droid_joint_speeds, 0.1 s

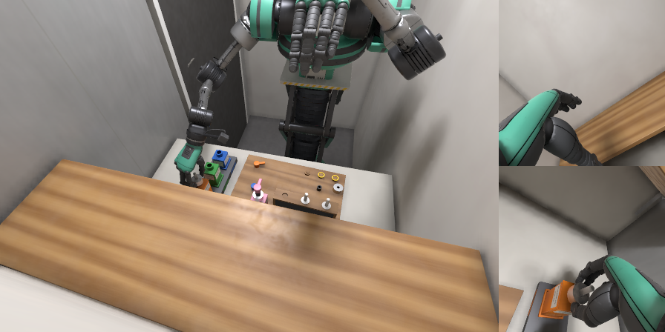R joints 33 41 -26 93 26 -76 41, 571 -319 166, 0 1 -100, 95 -31 0, 29, tips 14 25 124, 24 69 125, 6 69 125, -10 40 60, -21 39 54. L joints 96 8 -48 83 25 -96 46, 582 2 624, 49 0 -87, -87 0 -49, 96, tips 15 12 123, 21 -106 124, 4 -106 125, -13 -107 122, -28 -104 102. Torso joints 354. Base. Camera 980 46 855, -57 -23 -78, -28 96 -8

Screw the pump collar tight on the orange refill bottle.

[0.33, -0.66, -0.10, -0.49, -1.04, -1.09, 1.56, 0.86, 0.000, 0.000, 0.000, 0.000, 0.000, 0.000, 0.000, 0.000, 0.000, 0.000, 0.000, 0.000, 0.000, 0.000, 0.000, 0.00, 0.00, 0.00, -0.01, 0.00, 0.01, 0.00, 0.00, 0.000, 0.000, 0.000, 0.000, 0.000, 0.000, 0.000, 0.000, 0.000, 0.000, 0.000, 0.000, 0.000, 0.000, 0.000, 0.000, 0.000, 0.000, 0.00]
